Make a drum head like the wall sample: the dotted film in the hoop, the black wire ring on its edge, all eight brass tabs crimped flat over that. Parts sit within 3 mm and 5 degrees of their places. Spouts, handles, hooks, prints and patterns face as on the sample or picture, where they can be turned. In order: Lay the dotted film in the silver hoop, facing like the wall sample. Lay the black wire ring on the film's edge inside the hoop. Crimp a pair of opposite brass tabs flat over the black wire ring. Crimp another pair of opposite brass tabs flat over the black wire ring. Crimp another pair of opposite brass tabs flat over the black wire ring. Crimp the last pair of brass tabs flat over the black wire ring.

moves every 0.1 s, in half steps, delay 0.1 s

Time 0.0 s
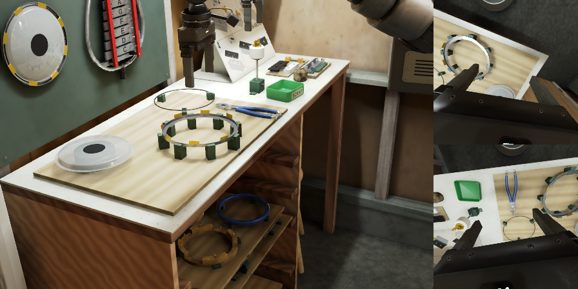C525 R526591661500600500464500407110e585510679 L487596549500600500464500407110e518511497

hold
B500500503
B500500511
B500500522
L500500496 B500500533
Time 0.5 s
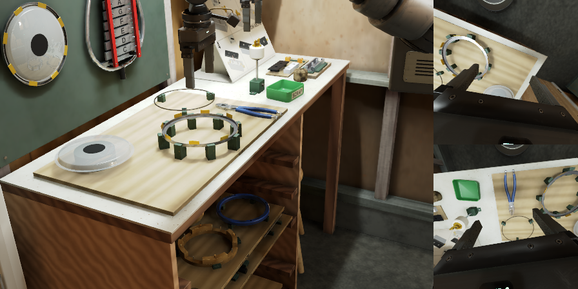C525 R524591659500600499466500406110e583510678 L487596546500600500466500406110e519511495

R498498494 B500500542
R498498494 L500500494 B500500551
L500500496 B500500559
R500500496 B500500566
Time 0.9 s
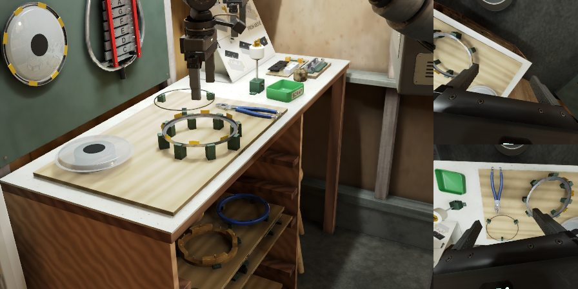C525 R512591641500600500478500402110e569510670 L490596525500600500479500402110e527511481

L502500498 B500500572
B500500577
B500500578
B500500580
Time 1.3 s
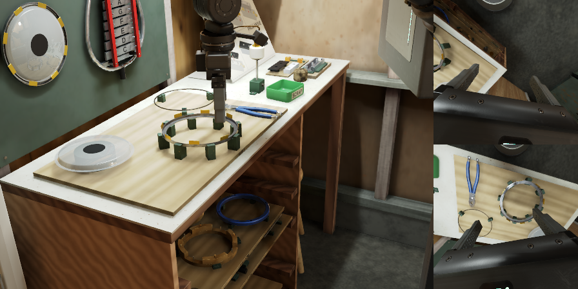C525 R497591611500600500500500400110e547510652 L501596492500600500500500400110e546511458

B500500579
B500500578
B500500575
B500500569
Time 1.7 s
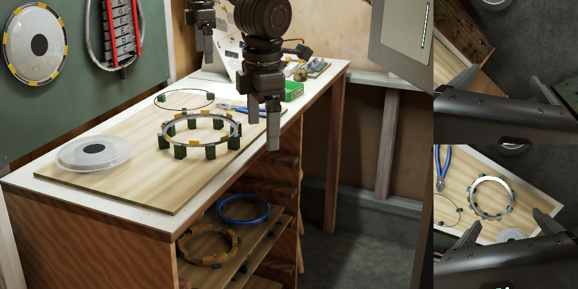C525 R488591575501600500524500403110e528510626 L521596460500600500524500403110e573511438

B500500563
L500498502 B500500557
B500500549
R500500504 B500500539
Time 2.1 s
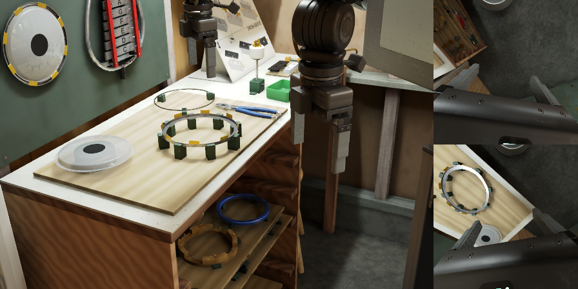C525 R488591544500600500543500410110e515510599 L543596438500600500543500410110e602511426

L498500504 B500500529
R498500504 B500500518
R498500504 B500500509
R498500506 L496498504 B505500502
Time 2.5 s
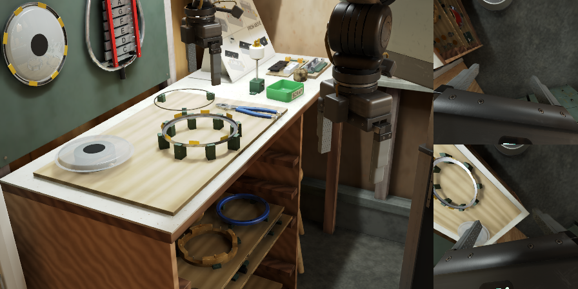C525 R490591534500600500548500413110e513510591 L551596432500600500549500413110e610512424

B513500499
B524500499
B534500499
B543500499
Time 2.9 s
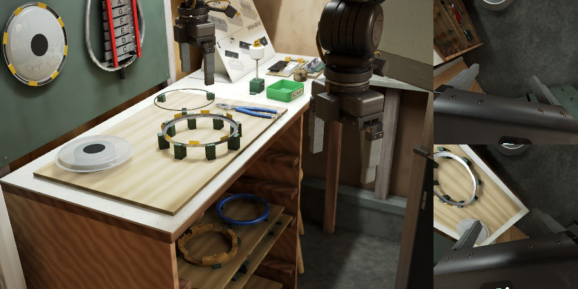C525 R484590532500600500548500413110e508510589 L545595430499600500549500413110e606511421

B550500500
B555500500
B561500500
B563500500
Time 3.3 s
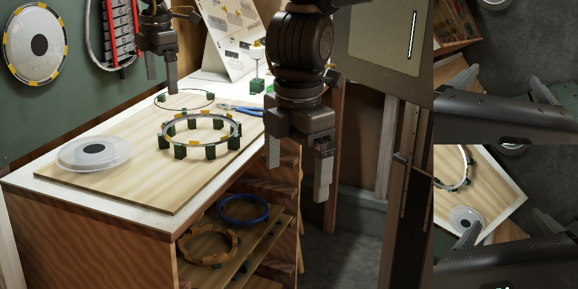C525 R464591521500600500548500412110e490510579 L525596419500600500549500413110e587511411

B563500500
B563500500
B560500500
B556500500
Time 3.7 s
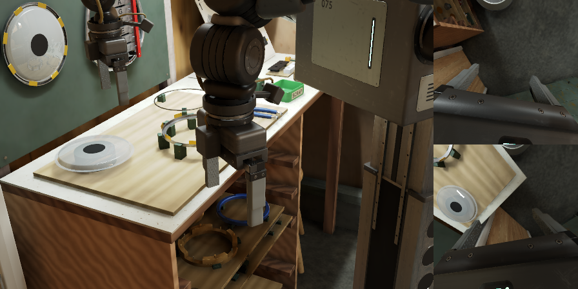C525 R440591507501600500548500412110e466510566 L500596405500600500549500413110e563511398

B548500500
B541500500
B533500500
B524500500
